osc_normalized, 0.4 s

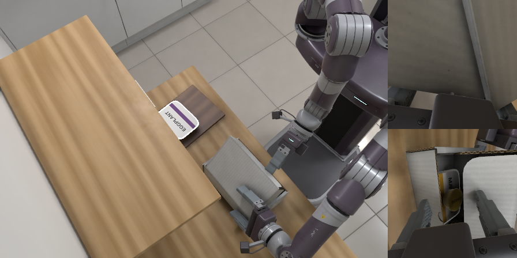R 441 25 120, 78 9 -62, 62 8 78, 69. L 595 30 101, -6 -94 -33, 49 26 -83, 88. Base. Camera 841 193 1194, -25 -36 -90, -75 66 -5

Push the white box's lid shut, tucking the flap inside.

[-0.035, 0.004, -0.168, 0.000, 0.000, 0.000, -0.48, -0.046, 0.008, -0.011, -0.010, -0.262, -0.091, -0.88, 0.000, 0.000, 0.000]
